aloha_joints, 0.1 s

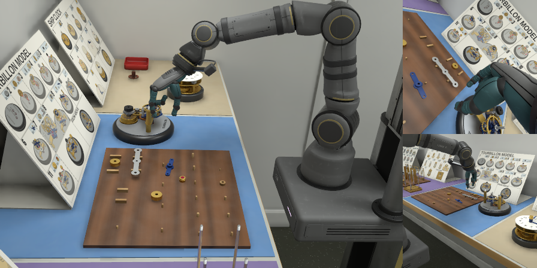R joints 32 2 23 105 24 42 -33, 503 -8 971, -2 9 -100, 98 21 0, 23, tips 13 15 105, 13 64 106, 6 37 62. Torso joints 435. Base. Camera 509 1034 1477, -9 -88 -47, -100 6 6
[0.566, 0.041, 0.407, 1.829, 0.417, 0.732, -0.583, 0.29, 0.013, 0.015, 0.105, 0.013, 0.064, 0.106, 0.006, 0.037, 0.062, 0.435, 0.000, 0.000, 0.000]

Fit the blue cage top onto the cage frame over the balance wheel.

[0.485, 0.027, 0.476, 1.931, 0.460, 0.648, -0.629, 0.28, 0.013, 0.015, 0.105, 0.012, 0.063, 0.106, 0.006, 0.037, 0.062, 0.435, 0.000, 0.000, 0.000]
